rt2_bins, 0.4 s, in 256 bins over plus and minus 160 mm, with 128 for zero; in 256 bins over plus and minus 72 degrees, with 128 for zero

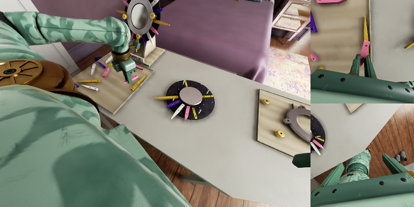R 383 -155 256, 0 0 -100, 0 -100 0, 110. L 356 429 69, -1 0 -100, -5 -100 0, 13. Base. Head 48 57. Camera 190 52 457, 37 40 -84, 74 -67 0

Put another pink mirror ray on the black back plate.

0 128 128 128 128 128 128 0 178 69 134 128 127 83 254 128 128 128 128 128
